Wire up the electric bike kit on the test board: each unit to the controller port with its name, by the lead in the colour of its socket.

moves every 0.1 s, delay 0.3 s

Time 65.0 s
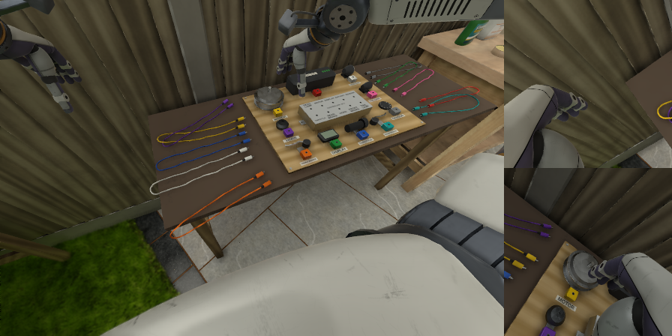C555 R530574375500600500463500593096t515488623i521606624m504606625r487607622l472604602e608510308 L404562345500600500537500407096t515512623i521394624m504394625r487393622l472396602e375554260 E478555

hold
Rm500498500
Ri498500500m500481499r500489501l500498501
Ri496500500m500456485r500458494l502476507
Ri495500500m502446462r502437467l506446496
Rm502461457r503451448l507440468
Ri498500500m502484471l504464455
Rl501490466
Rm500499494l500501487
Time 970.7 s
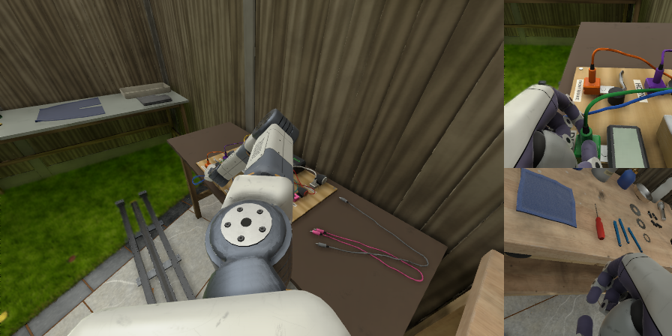C536 R597593118500600500600500509006t518532606i518562608m507544574r490540566l478539559e501576091 L464650441524579556585511448000t519461605i518438609m507455563r490457556l478459551e518558369 E585536

L499501500t502480487i506527482m500499499r500500499
L499500501500499500500t501484490i505523486
L500499500t500488493i504519490
L500499500t500489494i503516491
Lt500490495i503515492m500500501
Lt500492496i502512494
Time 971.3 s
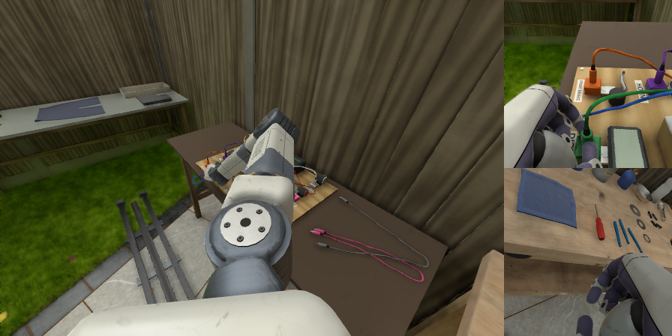C536 R597592118500600500600500509006t518532606i518562608m507544574r490540566l478539559e501576090 L464649441524580556585510449001t519463606i518440610m507454562r490457556l478458550e519557368 E585536

hold
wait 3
L501499500t500492496i499511494
hold
Lt500493496
L501500499
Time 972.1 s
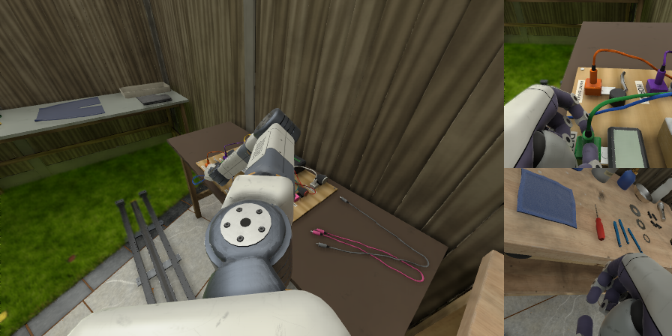C536 R597592118500600500600500509006t518532606i518562608m507544574r490540566l478539559e502576090 L464649440524579556585510449001t519464607i521441610m507454563r490457555l478458550e519557368 E585536

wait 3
L501499499
hold
hold
Li501510494m500501500
L501500499t500496497i501507495m500501503r500501502l501501502
L502500498t500501499i500501497m500501506r500502506l501501503
L501498497t500504500i500497498m500502508r500501506l501502507
L499490491501500499500t500505501i500497498m500501508r500502507l500501504
L495481484502500499500t500504500m500500506r500501505
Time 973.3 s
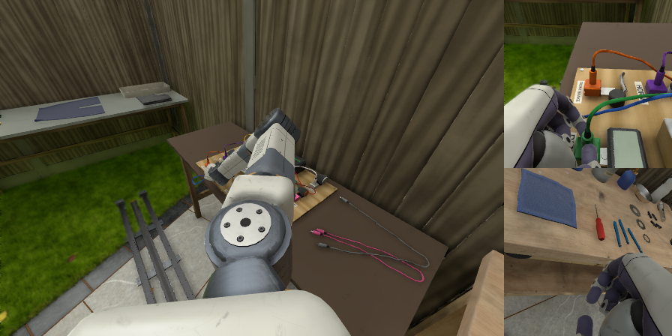C536 R597592118500600500600500509006t518532606i518562608m507544574r490540566l478539559e502576090 L464649441524579556585510449001t517464607i518441610m507455563r490457556l478458551e520557368 E585536

L495473480502501499500t500502500m500500502r500501503l500500502
L498468479502502500500m500500501r500500502e516484495
L508463480501505502500r500500501
L519458481500507505500l500500501
L530456482498509508500
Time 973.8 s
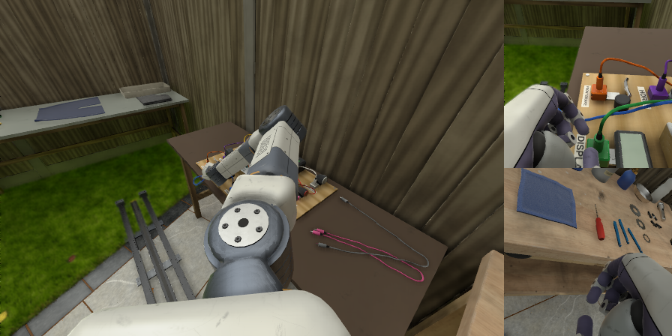C536 R597592118500600500600500508006t518532606i518562608m507544574r490540566l478539559e501576090 L463643436525578557585511449007t517469606i518437607m507457574r490460565l478460557e524554367 E585536

L537460482498510510500
L543468480497511510500l501501501
L546477479497511510500
L550486477497512510500e545492466
L551492476497512511500e543496463
